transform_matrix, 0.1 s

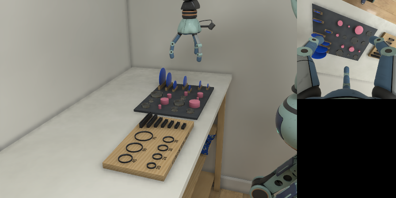R 422 -61 213, 0 0 -100, 20 98 0, 123, tips 0 -70 147, 60 35 147, -60 35 147. Base. Camera 122 1093 504, 36 -85 -38, -93 -38 -4
matrix: -0.980 0.200 0.000 0.422 0.200 0.980 -0.001 -0.061 0.000 -0.001 -1.000 0.213; gripper: 0.123; thumb: 0.000 -0.070 0.147; index: 0.060 0.035 0.147; middle: -0.060 0.035 0.147
base: 0.000 0.000 0.000

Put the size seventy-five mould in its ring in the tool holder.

matrix: -0.940 0.340 -0.001 0.451 0.340 0.940 0.000 -0.062 0.001 -0.001 -1.000 0.208; gripper: 0.107; thumb: 0.000 -0.064 0.147; index: 0.051 0.029 0.147; middle: -0.051 0.029 0.147
